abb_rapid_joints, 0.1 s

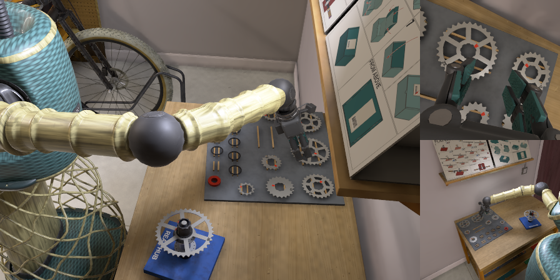R joints 107 17 65 84 87 59 -121, 910 57 87, 40 6 -91, 18 -98 1, 58. Torso joints 612. Camera 766 -997 1044, -10 73 -67, 99 15 1
MoveAbsJ [106.6,17.1,65.2,83.9,87.1,59.3,-121.0], vmax, fine, tool0;
g_MoveTo 57.9;
Set_torso [612.0];

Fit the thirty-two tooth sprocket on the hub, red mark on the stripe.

MoveAbsJ [103.2,14.1,66.6,77.9,87.0,54.1,-132.3], vmax, fine, tool0;
